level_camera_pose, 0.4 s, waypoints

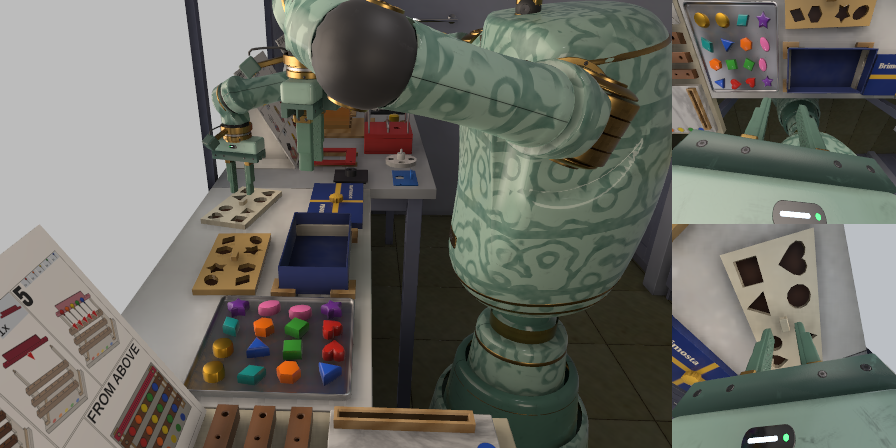R -223 454 1141, 0 100 1, -95 -1 30, 30. L -40 255 762, 0 100 1, 28 -1 96, 36. Base. Camera 1367, -1 43 90, 100 1 0
R444614535500600501405499530030 L490564440500600501528499596036 B500500500

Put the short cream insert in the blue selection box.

R444615535499600501405499530030 L493574403500600501554500584036
